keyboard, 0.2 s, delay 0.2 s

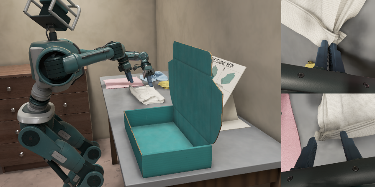R -85 426 1702, 27 96 6, 33 -3 -94, 47. L 46 477 1729, 18 83 -53, -17 56 81, 5. Base. Camera 497, -1 29 96, 100 4 0

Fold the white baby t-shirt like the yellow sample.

L> x5
